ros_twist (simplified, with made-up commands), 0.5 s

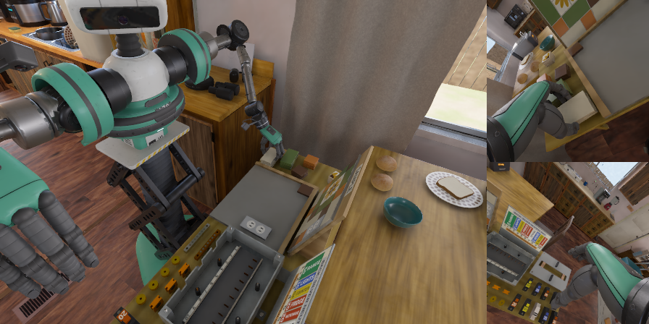R 408 -435 1291, 0 -1 -100, 100 0 0, 96, tips 15 -12 123, 21 106 124, 4 106 125, -13 107 122, -28 104 102. L 330 355 840, 0 1 -100, -100 0 0, 48, tips 15 -15 124, 24 -79 125, 7 -78 126, -10 -40 66, -21 -39 59. Base. Camera 680 -458 1556, -39 64 -66, 85 53 2

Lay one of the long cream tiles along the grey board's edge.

right_twist: {linear: {x: 0.000, y: 0.000, z: 0.000}, angular: {x: 0.00, y: 0.00, z: 0.00}}
right_gripper: {position: 0.096}
right_thumb: {thumb_x: 0.000, thumb_y: 0.000, thumb_z: 0.000}
right_index: {index_x: 0.000, index_y: 0.000, index_z: 0.000}
right_middle: {middle_x: 0.000, middle_y: 0.000, middle_z: 0.000}
right_ring: {ring_x: 0.000, ring_y: 0.000, ring_z: 0.000}
right_little: {little_x: 0.000, little_y: 0.000, little_z: 0.000}
left_twist: {linear: {x: 0.040, y: -0.061, z: 0.036}, angular: {x: 0.00, y: 0.00, z: 0.00}}
left_gripper: {position: 0.032}
left_thumb: {thumb_x: 0.001, thumb_y: -0.009, thumb_z: -0.001}
left_index: {index_x: -0.002, index_y: 0.007, index_z: -0.001}
left_middle: {middle_x: 0.001, middle_y: 0.009, middle_z: -0.002}
left_ring: {ring_x: 0.000, ring_y: 0.000, ring_z: -0.008}
left_little: {little_x: 0.002, little_y: 0.000, little_z: -0.007}
cmd_vel: {linear: {x: 0.000, y: 0.000}, angular: {z: 0.000}}
